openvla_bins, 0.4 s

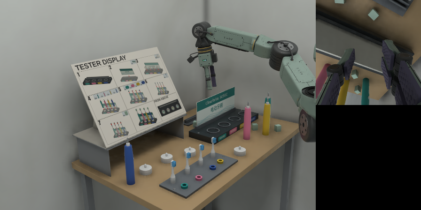R 237 -93 1544, 19 95 26, 30 -31 90, 39. Base. Camera 1442, -4 -95 -31

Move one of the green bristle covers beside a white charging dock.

123 130 135 127 186 139 83 128 128 128
